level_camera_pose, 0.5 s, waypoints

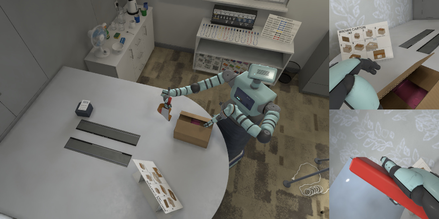R 46 1370 984, 72 -27 -64, -69 -12 -72, 0, tips 56 80 66, 18 40 70, 4 38 63. L 320 1452 902, -47 82 33, 63 5 78, 81, tips 13 22 97, 18 -100 97, 4 -101 99. Base. Camera 2758, -1 82 57, 100 2 0
R511843496572473436431488428000t500500500i500500500m500500500 L580863475453582533563505578081t500500500i500500500m500500500 B500500500

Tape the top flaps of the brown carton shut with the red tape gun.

R513844495572468438432487428000t499500501i500499496m500500496 L580889475453582533563505577080i500500501m500501500
